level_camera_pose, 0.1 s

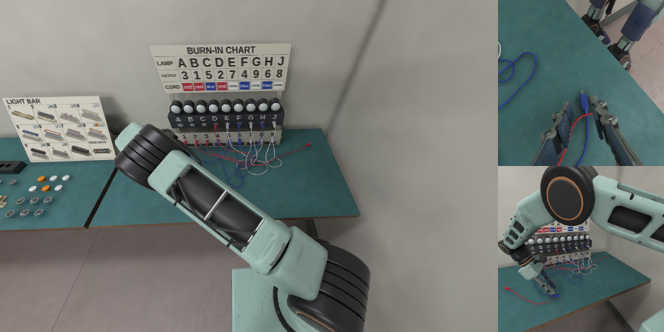R -224 647 424, 49 86 -14, -28 0 -96, 30. Camera 708, 0 77 64, 100 0 0
R444662356549586486472500404030

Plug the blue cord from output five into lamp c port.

hold
